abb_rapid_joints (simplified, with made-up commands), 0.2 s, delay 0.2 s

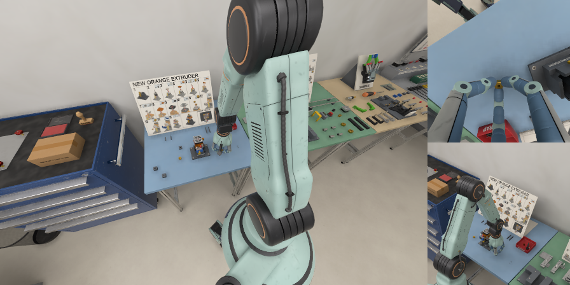R joints 20 20 133 7 19 -37, 315 -125 36, 1 -1 -100, 99 17 1, 11, tips 0 -13 146, 11 6 146, -12 7 146. Torso joints 287. Base. Camera 28 164 678, 45 -36 -82, -63 -77 0
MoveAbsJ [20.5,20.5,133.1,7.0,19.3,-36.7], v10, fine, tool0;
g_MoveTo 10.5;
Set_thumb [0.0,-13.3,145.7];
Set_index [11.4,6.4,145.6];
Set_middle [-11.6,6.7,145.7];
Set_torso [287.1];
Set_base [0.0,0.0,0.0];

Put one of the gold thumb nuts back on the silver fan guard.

MoveAbsJ [20.5,19.9,133.1,6.8,20.1,-36.4], v20, fine, tool0;
g_MoveTo 0.0;
Set_thumb [0.0,-8.1,143.5];
Set_index [4.2,2.4,141.6];
Set_middle [-4.2,2.9,141.7];
Set_base [-0.1,0.1,0.0];
